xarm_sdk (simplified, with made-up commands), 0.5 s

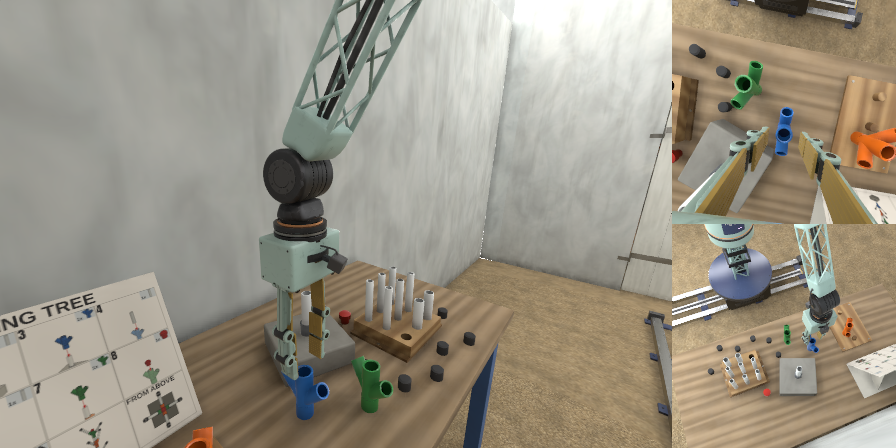R 885 158 140, 0 0 -100, -5 100 0, 60. Camera 511 494 534, 63 -73 -27, -75 -66 1
arm.set_servo_cartesian([884.6, 157.7, 139.7, 180.0, 0.1, -177.3])
arm.set_gripper_position(288)

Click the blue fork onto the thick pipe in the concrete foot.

arm.set_servo_cartesian([884.4, 157.6, 99.6, 180.0, 0.0, -177.3])
